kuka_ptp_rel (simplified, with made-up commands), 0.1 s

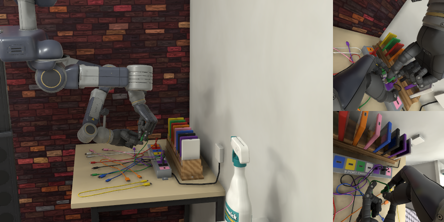R joints 9 85 -103 83 71 -96 113, 456 -48 147, -32 0 -95, 72 -64 -25, 0, tips 14 35 125, 16 53 126, 7 44 67, -10 40 59, -21 39 54. L joints -12 69 -133 91 9 -104 -135, 453 -47 127, 79 -54 -29, -53 -84 12, 36, tips 16 -11 123, 15 -81 125, 6 -44 71, -10 -40 63, -21 -39 57. Torso joints 644. Base. Camera -71 -1752 739, 34 91 -26, 94 -35 -1

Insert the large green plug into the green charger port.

R: PTP_REL {A1 0.14, A2 0.34, A3 0.34, A4 0.03, A5 0.22, A6 -0.30, A7 -0.30}
R: SET_middle({middle_x 0.0, middle_y 0.0, middle_z -2.6})
R: SET_ring({ring_x 0.1, ring_y 0.8, ring_z -1.2})
R: SET_little({little_x -0.4, little_y 1.0, little_z -1.1})
L: PTP_REL {A1 0.29, A2 -0.35, A3 -0.52, A4 1.71, A5 -0.27, A6 -1.69, A7 0.68}
L: GRIP(52.7)
L: SET_thumb({thumb_x -1.5, thumb_y 1.7, thumb_z 1.1})
L: SET_index({index_x 0.2, index_y -2.2, index_z -0.9})
L: SET_little({little_x 0.4, little_y 0.5, little_z 2.7})
